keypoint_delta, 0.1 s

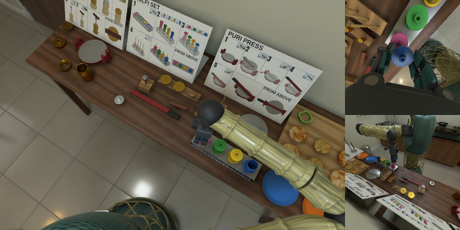R 107 889 276, -2 100 0, -22 0 -97, 48. Base. Camera 1043, -1 93 38, 100 1 0

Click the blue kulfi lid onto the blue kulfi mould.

R557494470500501489504501508 B500500500
